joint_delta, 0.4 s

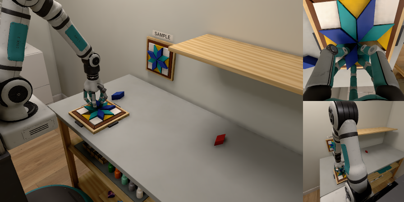R joints -4 14 133 0 33 -118, 436 23 54, 1 0 -100, -52 85 -1, 36, tips 0 -29 147, 27 -9 146, 12 16 146, -17 23 146, -28 -9 147. Torso joints 622. Base. Camera -139 -892 722, 64 57 -52, 68 -73 4

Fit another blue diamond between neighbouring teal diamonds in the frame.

R500506500500494501485t500503499i498499500m499499499r500497499l504502499
